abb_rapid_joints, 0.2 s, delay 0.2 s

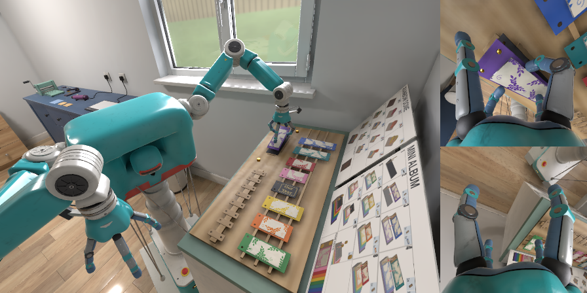R joints 87 45 -46 98 -85 116 162, 456 -163 208, -1 -1 -100, 0 100 -1, 126, tips 0 -73 123, 72 0 123, 0 72 123, -72 0 123. L joints 40 129 -72 112 117 -54 -171, 242 616 52, -1 0 -100, 94 34 -1, 50, tips 0 33 114, 83 0 119, 0 -31 112, -75 0 122. Torso joints 323. Base. Camera 814 -109 611, -70 44 -56, 60 79 -13
T_ROB_R: MoveAbsJ [87.2,45.2,-45.5,97.6,-84.6,115.9,161.7], vmax, fine, tool0;
T_ROB_R: g_MoveTo 126.1;
T_ROB_R: Set_thumb [0.0,-72.6,123.2];
T_ROB_R: Set_index [72.4,0.0,123.3];
T_ROB_R: Set_middle [0.0,72.4,123.3];
T_ROB_R: Set_ring [-72.4,0.0,123.3];
T_ROB_L: MoveAbsJ [40.4,128.9,-72.3,111.8,116.7,-54.0,-170.5], vmax, fine, tool0;
T_ROB_L: g_MoveTo 50.4;
T_ROB_L: Set_thumb [0.0,32.9,113.8];
T_ROB_L: Set_index [83.1,0.0,118.8];
T_ROB_L: Set_middle [0.0,-30.9,111.8];
T_ROB_L: Set_ring [-75.4,0.0,121.6];
Set_torso [323.4];
Set_base [0.0,0.0,0.0];

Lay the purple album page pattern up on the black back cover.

T_ROB_L: MoveAbsJ [40.0,128.2,-73.4,111.8,116.4,-52.1,-170.6], vmax, fine, tool0;
T_ROB_L: g_MoveTo 35.9;
T_ROB_L: Set_thumb [0.0,26.1,110.5];
T_ROB_L: Set_index [85.0,0.0,118.2];
T_ROB_L: Set_middle [0.0,-20.9,107.8];
T_ROB_L: Set_ring [-75.1,0.0,121.8];
Set_base [-0.1,0.0,0.0];
